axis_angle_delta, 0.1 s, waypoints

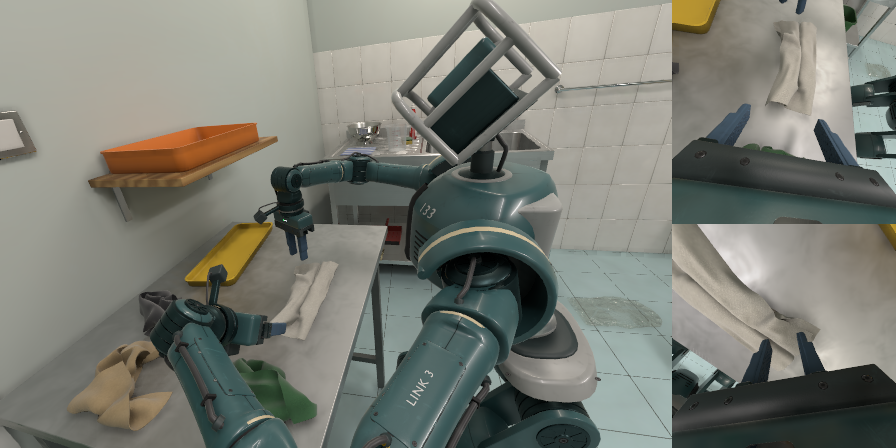R 460 -72 906, 1 1 -100, 87 -50 0, 36. L 438 201 904, 0 -74 -67, -100 1 -1, 90. Base. Camera 121 606 1330, 28 -86 -42, -96 -26 -10

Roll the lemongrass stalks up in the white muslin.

right position: 0.7 -1.9 0.0; rotation: -0.03 0.01 1.00 13.9
left position: 0.0 0.0 0.0; rotation: 0.97 0.21 0.12 0.3
base: 0.0 0.0 0.0
